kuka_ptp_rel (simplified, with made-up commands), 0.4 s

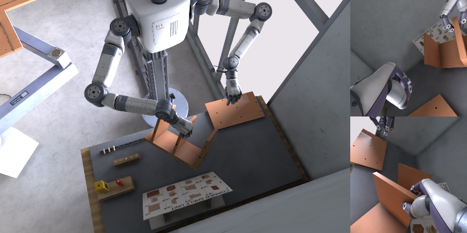R joints 70 45 -75 99 70 -58 1, 594 -144 265, 6 -9 -99, 64 77 -3, 9, tips 20 34 124, 20 60 126, 5 56 125, -12 51 120, -28 54 109. L joints 73 61 -99 121 6 -40 86, 552 163 244, 35 -21 -91, -88 27 -39, 0, tips 21 -44 80, 17 -48 125, 6 -44 74, -10 -40 66, -22 -39 60. Torso joints 893. Base. Camera 980 -393 1412, -38 20 -90, 46 89 0

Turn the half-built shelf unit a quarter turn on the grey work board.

R: PTP_REL {A1 1.33, A2 -1.44, A3 -0.17, A4 -5.78, A5 10.38, A6 0.60, A7 -30.13}
R: GRIP(0.0)
L: PTP_REL {A1 0.21, A2 0.04, A3 -0.02, A4 0.05, A5 0.30, A6 0.00, A7 -0.15}
SET_torso({t1 -1.3})
